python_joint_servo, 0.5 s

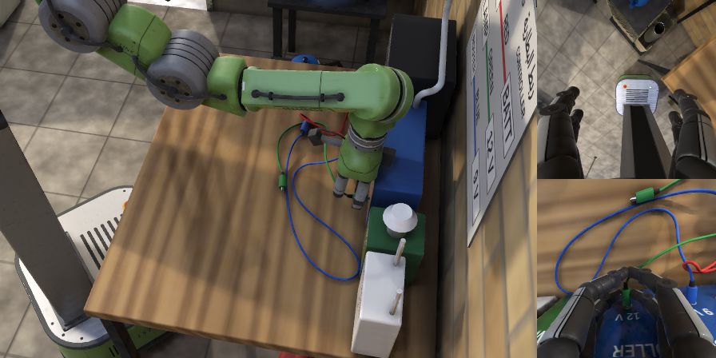R joints 49 15 31 55 129 135 39, 390 -552 58, -7 7 -100, 74 67 0, 0, tips 18 -2 147, 18 7 147, -18 11 146, -18 -12 146. L joints -15 -43 75 82 116 153 -139, 369 118 138, 0 0 -100, 0 -100 0, 126, tips 18 74 147, 18 -74 147, -18 -74 147, -18 74 147. Torso joints 805. Base. Camera -70 -1006 934, 33 51 -80, 83 -56 -1
right.servo_j([0.850, 0.257, 0.537, 0.967, 2.259, 2.353, 0.681])
right.gripper.move(0.000)
right.move_thumb(0.018, -0.002, 0.147)
right.move_index(0.018, 0.007, 0.147)
right.move_middle(-0.018, 0.011, 0.146)
right.move_ring(-0.018, -0.012, 0.146)
left.servo_j([-0.270, -0.744, 1.317, 1.425, 2.024, 2.664, -2.419])
left.gripper.move(0.126)
left.move_thumb(0.018, 0.074, 0.147)
left.move_index(0.018, -0.074, 0.147)
left.move_middle(-0.018, -0.074, 0.147)
left.move_ring(-0.018, 0.074, 0.147)
torso.move(0.805)
base.move(0.000, 0.000, 0.000)

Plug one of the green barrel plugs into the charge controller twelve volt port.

right.servo_j([0.849, 0.281, 0.518, 0.959, 2.277, 2.327, 0.699])
right.move_thumb(0.018, 0.025, 0.128)
right.move_index(0.018, -0.034, 0.119)
right.move_middle(-0.018, -0.026, 0.122)
right.move_ring(-0.018, 0.024, 0.123)
left.servo_j([-0.271, -0.739, 1.317, 1.420, 2.023, 2.665, -2.418])
